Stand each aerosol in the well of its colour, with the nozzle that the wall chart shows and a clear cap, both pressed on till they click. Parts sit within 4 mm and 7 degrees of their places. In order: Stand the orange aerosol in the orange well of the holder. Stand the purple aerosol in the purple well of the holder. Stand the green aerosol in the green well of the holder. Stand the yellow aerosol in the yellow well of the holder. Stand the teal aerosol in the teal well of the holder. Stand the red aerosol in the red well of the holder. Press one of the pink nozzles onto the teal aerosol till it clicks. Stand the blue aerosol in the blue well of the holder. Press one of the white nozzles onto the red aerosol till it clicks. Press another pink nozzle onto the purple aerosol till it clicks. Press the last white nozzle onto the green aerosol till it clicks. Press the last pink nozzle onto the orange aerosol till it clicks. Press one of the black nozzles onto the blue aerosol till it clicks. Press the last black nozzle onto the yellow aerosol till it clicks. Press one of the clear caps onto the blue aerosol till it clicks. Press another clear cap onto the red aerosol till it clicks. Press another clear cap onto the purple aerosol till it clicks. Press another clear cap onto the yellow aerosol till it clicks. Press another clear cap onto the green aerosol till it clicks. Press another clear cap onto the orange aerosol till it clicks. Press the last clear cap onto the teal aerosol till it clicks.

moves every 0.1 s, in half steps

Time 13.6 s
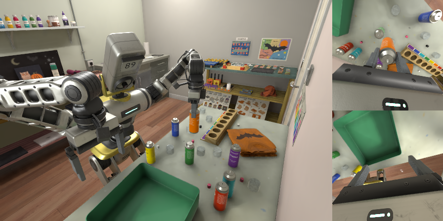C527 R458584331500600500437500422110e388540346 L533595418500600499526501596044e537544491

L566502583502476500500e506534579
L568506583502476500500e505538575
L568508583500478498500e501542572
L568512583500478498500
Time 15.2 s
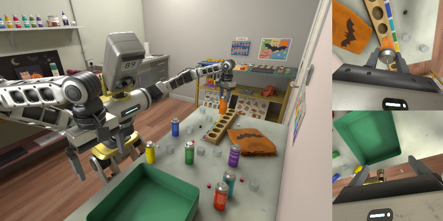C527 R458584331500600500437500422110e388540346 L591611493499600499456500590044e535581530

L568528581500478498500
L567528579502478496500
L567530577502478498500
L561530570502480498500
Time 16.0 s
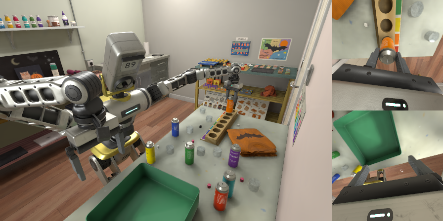C527 R458584331500600500437500422110e388540346 L611623517500600500436500577044e540579524

L502506498
L500504498
hold
L500498500
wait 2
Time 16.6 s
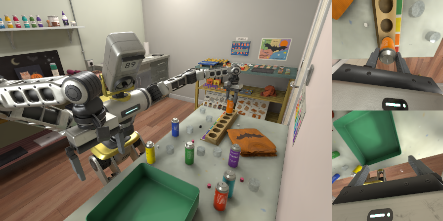C527 R458584331500600500437500422110e388540346 L611624517500600500436500577044e540580524

L504508500
L506520503500498500500
L504536502
L500544500
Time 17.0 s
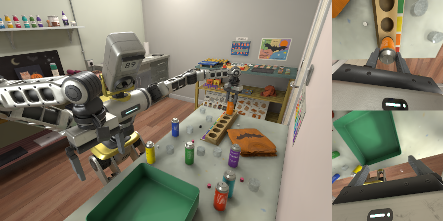C527 R458584331500600500437500422110e388540346 L612628517500600500436500577044e540581524

L500540500
L500528500
L500514500
hold
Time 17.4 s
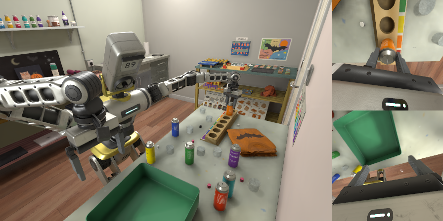C527 R458584331500600500437500422110e388540346 L612635517500600500436500577044e540583525

hold
L500502500500500500518
hold
hold
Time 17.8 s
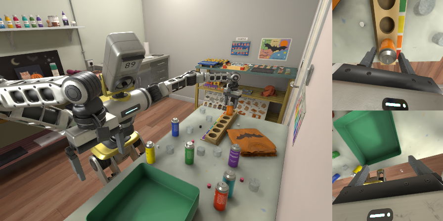C527 R458584331500600500437500422110e388540346 L612635517500600500436500577062e540583525

hold
L500488500
L500466500
L498450496
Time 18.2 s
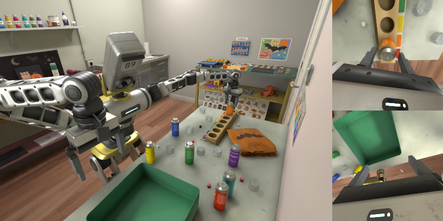C527 R458584331500600500437500422110e388540346 L612630517500600500436500577062e540582524

L495444487
L491448467
L484456436
L476466415
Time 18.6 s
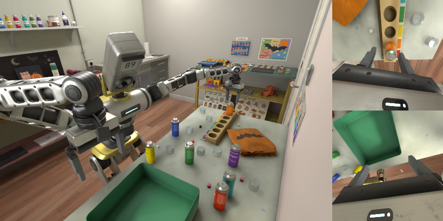C527 R458584331500600500437500422110e388540346 L609620507500600500436500577062e540579524

L473476405
L473482403
L473488403
L473490403
